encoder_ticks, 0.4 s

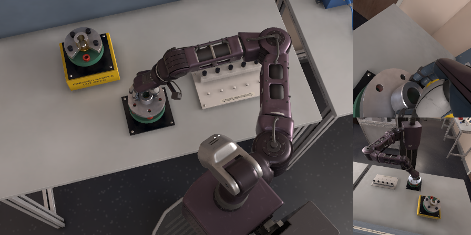R joints 83 50 -88 117 76 -53 15, 464 -66 971, 0 0 -100, 57 82 0, 34, tips 14 15 105, 20 62 106, 4 61 105, -9 36 47, -18 35 43. Torso joints 671. Base. Camera -19 200 2195, 28 -23 -93, -62 -78 0
2997,2617,1044,3382,2907,1445,2219,34,14,15,105,20,62,106,4,61,105,-9,36,47,-18,35,43,671,0,0,2048

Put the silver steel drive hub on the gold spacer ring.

2993,2614,1045,3370,2925,1452,2194,19,17,52,90,18,40,99,4,43,98,-9,35,47,-18,35,42,672,0,0,2048
